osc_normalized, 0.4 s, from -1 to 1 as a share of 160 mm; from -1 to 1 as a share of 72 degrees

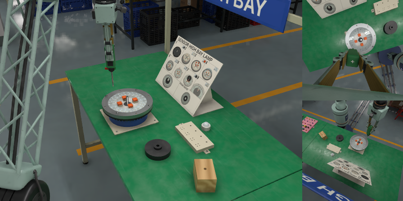R 682 -493 324, 1 -1 -100, -90 43 -1, 41. Camera -592 -102 913, 76 -36 -54, -43 -90 -1

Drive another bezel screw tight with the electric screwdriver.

[-0.001, 0.176, -0.227, 0.000, 0.000, 0.000, 0.64]
